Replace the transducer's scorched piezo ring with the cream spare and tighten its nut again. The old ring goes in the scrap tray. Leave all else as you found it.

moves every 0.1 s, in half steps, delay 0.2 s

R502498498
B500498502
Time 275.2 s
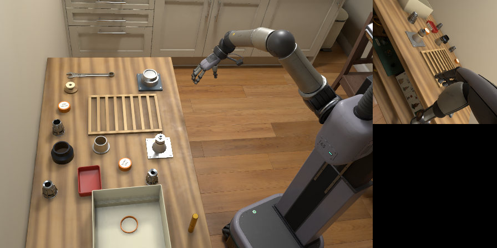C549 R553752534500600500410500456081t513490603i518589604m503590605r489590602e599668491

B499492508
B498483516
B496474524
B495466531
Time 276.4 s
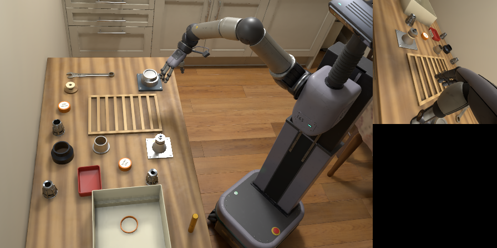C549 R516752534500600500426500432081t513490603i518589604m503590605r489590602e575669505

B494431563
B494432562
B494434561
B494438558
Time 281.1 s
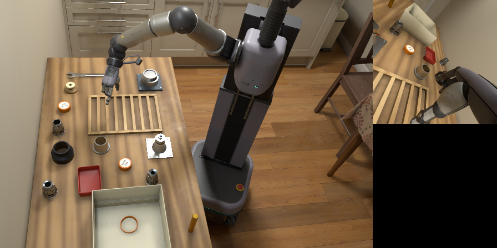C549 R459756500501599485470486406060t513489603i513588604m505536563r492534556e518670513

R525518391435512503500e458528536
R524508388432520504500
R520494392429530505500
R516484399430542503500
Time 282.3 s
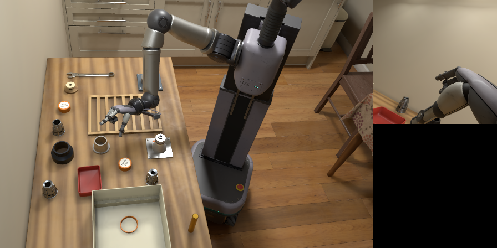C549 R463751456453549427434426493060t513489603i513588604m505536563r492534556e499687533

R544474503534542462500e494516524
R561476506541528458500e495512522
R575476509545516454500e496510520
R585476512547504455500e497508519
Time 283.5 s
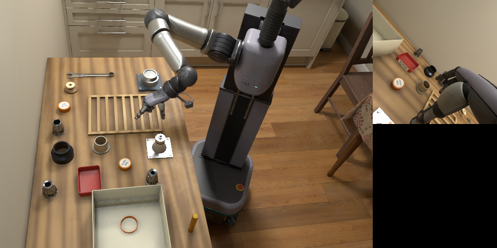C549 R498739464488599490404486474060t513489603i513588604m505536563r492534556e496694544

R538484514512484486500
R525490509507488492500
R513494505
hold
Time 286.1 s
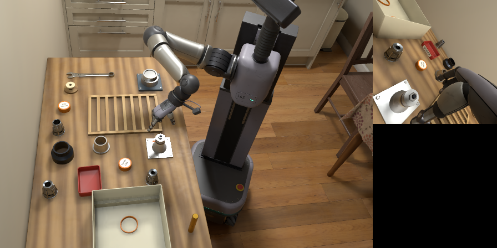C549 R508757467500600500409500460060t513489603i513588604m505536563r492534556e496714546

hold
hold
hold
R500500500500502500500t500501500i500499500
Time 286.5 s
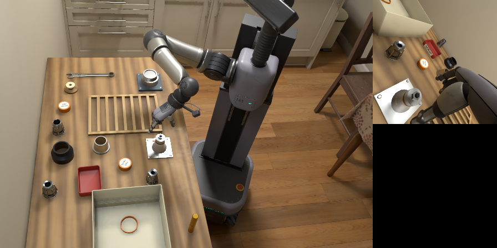C549 R508759467500600500408500460060t513489603i513588604m505536563r492534556e496718546

R503502499503516499500t500508501i500492499
R503502499503534499500t500511497i500488492
R504504497503566499500t500513492i500489489
R505508498500596500500t500513487i500490488
R506510497499618502500t500511489i500490493e546422407
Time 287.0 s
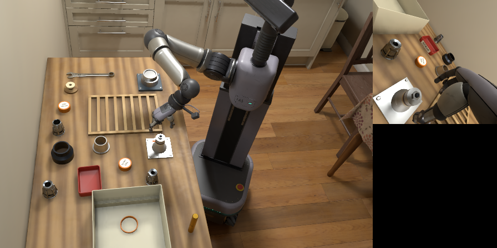C549 R508759467500600501404501471044t513499603i513575601m505536563r492534556e497716544

R508510498501632503500t501511494i501490497e567410402
R506508497501638503500t501510498i501494499e583410402
R506508497501642503500t500504500i500495500e581430410
R506506497499642502500t500501500i500497500e563462421
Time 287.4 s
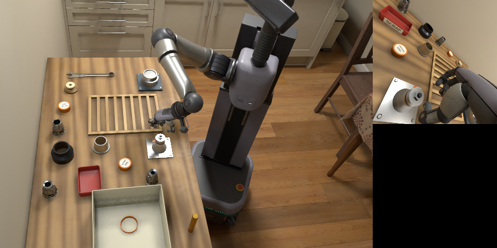C549 R508761467501600501404501529025t513512591i513564592m505536563r492534556e504704529

R506508497499642502500
R505508496499640502500t500502500
R505510496502640501500t500500499i500499500
R506508497502640501500t500503499i501496499m500500499r500500499
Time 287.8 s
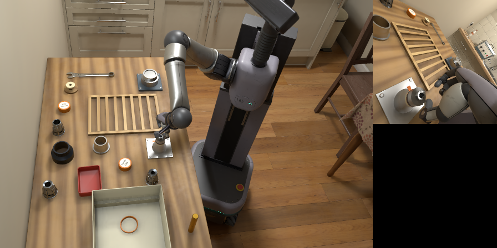C549 R509763467500600500467500595018t514517591i514559592m505536563r492534556e515695515

R506508497500640500500t500501500i500501500m500501500r500499500
R504508497500640500500i500501500e463524530
R501508498500642500500e445538559
R501508498501642498500e428556586
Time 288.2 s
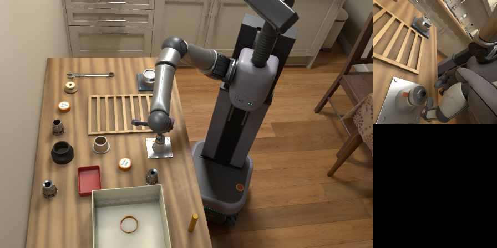C549 R509765466500600500548500588015t514519590i514558591m505537562r492534555e514699512

R501508498501640498500m500499500e423574608
R503506499501636498500e433578619
R502506501501628498500e451574617
R503502499501602498500e467562594
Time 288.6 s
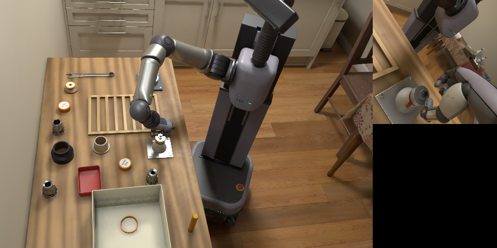C549 R509767465500600500597500524016t514519591i514559591m505537563r492533556e503707524

R504502497501572498500
R504500497500540500500
hold
hold
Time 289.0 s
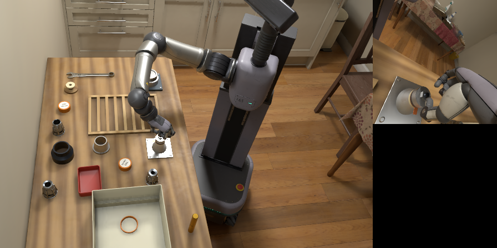C549 R509767465501600500595500468016t514519591i514559591m505536563r492533556e496718541

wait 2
R500500500
R499502502
R498506504
R498510504
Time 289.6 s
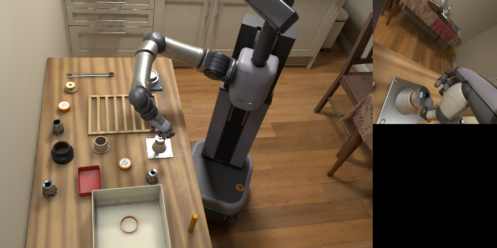C549 R509768465500600500593500464016t514519591i514559591m505536563r492533556e496719543

R499512502
R500512500
R500510500
R500510500
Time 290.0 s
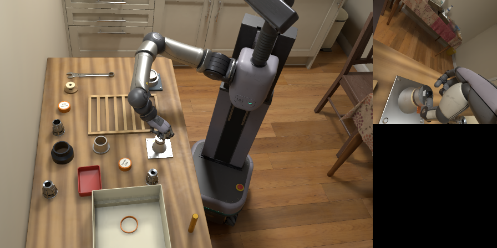C549 R508769465500600500593500464016t514519591i514559591m505536563r492533556e496720544

R502508501
R503508499
R503508499
R503508499
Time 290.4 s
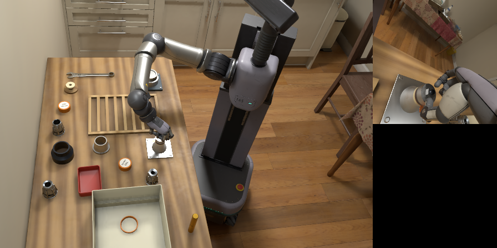C549 R508771465500600500593500464016t514519591i514559591m505536563r492533556e496720544

R502508501
R502506501
hold
R503498499i500501501
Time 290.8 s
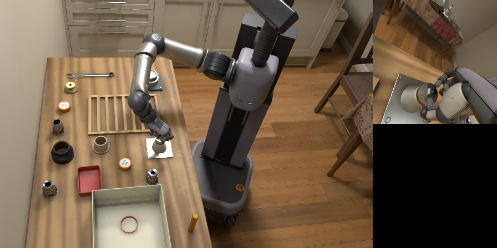C549 R508773465500600500593500464016t514519591i514559591m505536563r492533556e495721543

hold
Rt501501500
Ri499501501
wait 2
Rt500505500i500495500
hold
Ri501495500
Ri501495500
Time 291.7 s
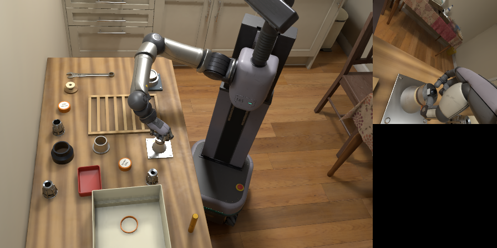C549 R508772465500600500593500464014t514521591i514558592m505536563r492533556e495721543

R502500501t500497500i501495500
Ri501495500
Rt500500499i500499499
Rt501506498i501495497m500500499r500501499
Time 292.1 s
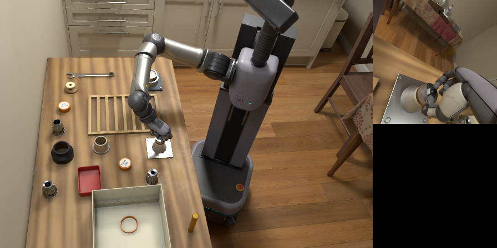C549 R508772465500600500593500464008t514523591i515551592m505536562r492533556e495721543

Rt501511496i501491495m500500497r500500497
Rt501512495i502489494
R502498501500494500500m500500497r500500498
R503496499500480500500t501512495i502487493m500500497r500500498
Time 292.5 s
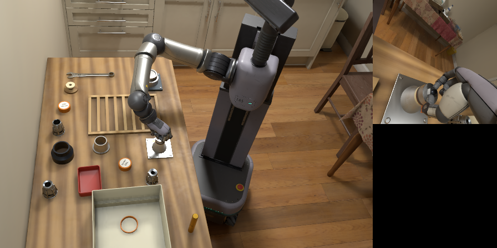C549 R508773465500600500593500464006t514525590i515550591m505536560r492534554e495721543

R504496502502464501500r500500498
R504496502501444503500m500500497r500500498
R503496504500430500500r500500498
R503496504500424500500
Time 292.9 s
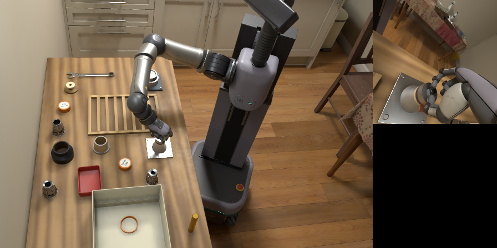C549 R508772465500600501597500476005t513526590i521549592m505536557r492534551e496719541

R503496504500416500500t504512494m500500498r500500498
R503496504500402500500
R503496504500386500500
R502496505500372500500t505512494i496487492m500501499r500501499
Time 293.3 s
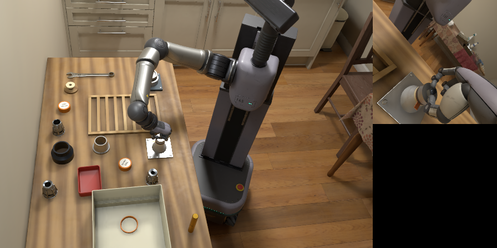C549 R509772465499600501598500522004t512526590i522549592m505536554r492534549e498716530

R502498505501362498500
R501498503501356498500
R501498503501354498500t504512494i501487492m500501499r499501499e536460463
R501498503500354500500
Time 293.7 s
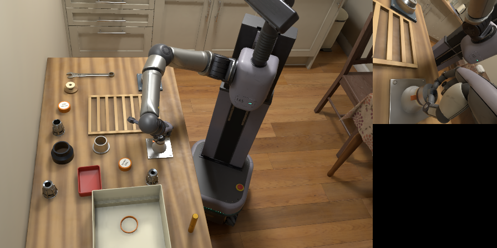C549 R509772466499600500565501576005t514526591i517550592m505537553r492534548e502713517

R499498502500354500500
R497498501502354501500
R497498501502354501500
R496496500502354501500
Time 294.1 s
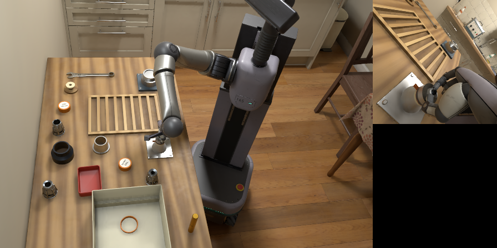C549 R509772467500600500474500597006t516525591i515550592m505538552r491535547e507707513

R496496498501354498500
R496496498501356498500
R497498496500356500500
R497498496500354500500
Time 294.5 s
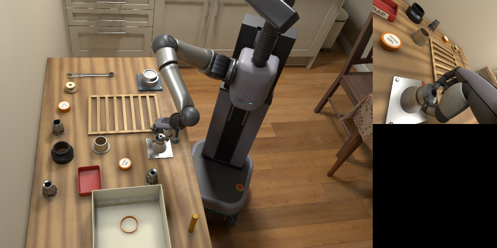C549 R508772467500600500410500543006t516525591i515550592m505538552r491535547e505705522

R500498496500354500500e451608633
R503498495500354500500e456656631
R503498495499356502500
R502498496499360502500t500513493i502488493r500501500
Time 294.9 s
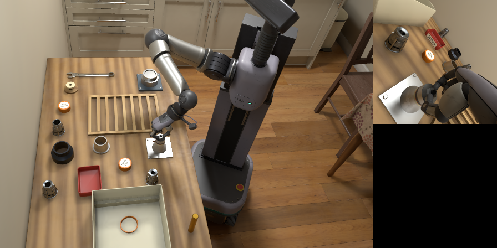C549 R507772466501600501409501459007t517525591i515550592m505538552r491535547e498714541

R502498496498374504500
R504496497497402501500
R505498496497434501500i495488492
R504498497500464500500
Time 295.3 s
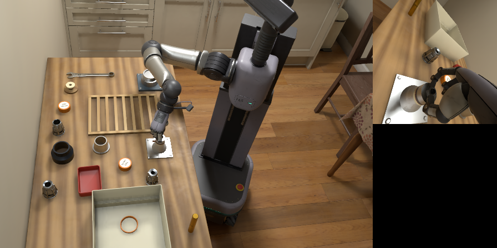C549 R507772466500600501464501407005t513525591i524548592m505538552r491536547e495741558

Rt505513493
R500498500500496500500t504512494i501488492
hold
hold
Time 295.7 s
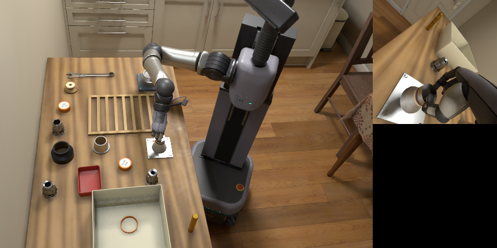C549 R508772466500600500486500401006t516525591i515550592m505538552r491536547e496746560

R503498499500504500500t500511495i501489493
R503498499502508501500t500505498i500495498
R503498499502518501500t500499500i501500500
R502498501500532500500t500498500i500502500
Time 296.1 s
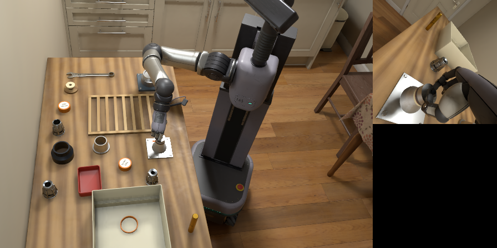C549 R508772466500600500485500401006t517525591i515550592m505538552r491536547e496746560

R502500501500562500500t500497500i500503500
R501500503500596500500t500496500i500504500
R502500501500622500500t499495500i499509499m500499504r500499503e492390439
R502498501499636502500t498498500i499507499m500498506r500498505
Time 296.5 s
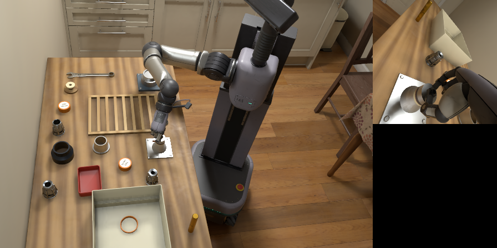C549 R507772466500600501461501408010t517522591i515553592m505538552r491536547e495743559

R503498499499642502500i499504500m500498506r501498506e513370384
R503498499498644504500i499500500m500500505
R504498500498644504500m500501504r500500503
R507498499499642502500t499500500r500500502e554410379
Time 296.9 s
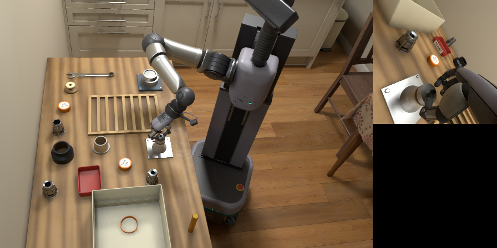C549 R507772467501600501407501463016t515519591i514560592m505536559r492534552e495723546

R507498499499642502500e568410391
R506496501501644503500m500500501r500500501e573422403
R504496500500646504500e562452420
R504496500499644502500e544480435
